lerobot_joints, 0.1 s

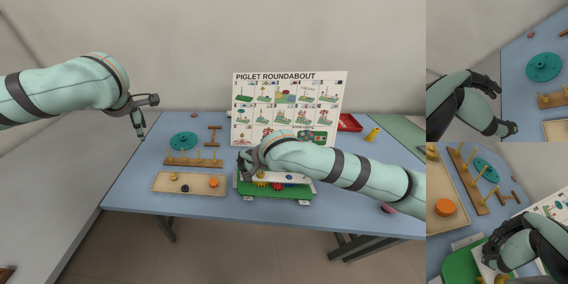R joints 84 43 -60 108 77 -87 77, 547 -9 60, -1 1 -100, 86 51 -1, 20, tips 13 22 104, 20 55 105, 5 55 105. L joints 105 87 -70 119 110 -114 125, 535 300 209, -1 0 -100, -84 -54 1, 50, tips 12 -8 105, 20 -71 105, 5 -71 105. Torso joints 136. Base. Head 11 26. Camera 229 18 469, 73 17 -67, 18 -98 -5
{"right_j1.pos": 83.6, "right_j2.pos": 43.5, "right_j3.pos": -60.5, "right_j4.pos": 108.3, "right_j5.pos": 77.3, "right_j6.pos": -86.7, "right_j7.pos": 77.2, "right_grip.pos": 25, "right_thumb_x.pos": 12.6, "right_thumb_y.pos": 22.5, "right_thumb_z.pos": 104.3, "right_index_x.pos": 19.6, "right_index_y.pos": 54.7, "right_index_z.pos": 105.4, "right_middle_x.pos": 4.9, "right_middle_y.pos": 55.4, "right_middle_z.pos": 105.1, "left_j1.pos": 105.1, "left_j2.pos": 87.3, "left_j3.pos": -69.6, "left_j4.pos": 119.3, "left_j5.pos": 110.3, "left_j6.pos": -113.9, "left_j7.pos": 125.2, "left_grip.pos": 62, "left_thumb_x.pos": 12.2, "left_thumb_y.pos": -7.6, "left_thumb_z.pos": 104.5, "left_index_x.pos": 20.1, "left_index_y.pos": -70.6, "left_index_z.pos": 105.4, "left_middle_x.pos": 5.5, "left_middle_y.pos": -70.5, "left_middle_z.pos": 104.9, "t1.pos": 136.5, "forward.pos": 0.0, "left.pos": 0.0, "turn_left.pos": 0.0, "pan.pos": 10.9, "tilt.pos": 26.2}

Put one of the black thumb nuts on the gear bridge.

{"right_j1.pos": 83.2, "right_j2.pos": 43.3, "right_j3.pos": -60.6, "right_j4.pos": 108.3, "right_j5.pos": 76.7, "right_j6.pos": -86.4, "right_j7.pos": 77.1, "right_grip.pos": 7, "right_thumb_x.pos": 13.2, "right_thumb_y.pos": 32.5, "right_thumb_z.pos": 101.6, "right_index_x.pos": 19.0, "right_index_y.pos": 49.7, "right_index_z.pos": 104.2, "right_middle_x.pos": 4.7, "right_middle_y.pos": 50.0, "right_middle_z.pos": 103.2, "left_j1.pos": 105.1, "left_j2.pos": 87.3, "left_j3.pos": -69.6, "left_j4.pos": 119.3, "left_j5.pos": 110.3, "left_j6.pos": -113.9, "left_j7.pos": 125.2, "left_grip.pos": 63, "left_thumb_x.pos": 12.2, "left_thumb_y.pos": -7.7, "left_thumb_z.pos": 104.5, "left_index_x.pos": 20.1, "left_index_y.pos": -70.1, "left_index_z.pos": 105.4, "left_middle_x.pos": 5.4, "left_middle_y.pos": -70.2, "left_middle_z.pos": 104.9, "t1.pos": 136.4, "forward.pos": 0.0, "left.pos": 0.0, "turn_left.pos": 0.0, "pan.pos": 10.9, "tilt.pos": 26.2}
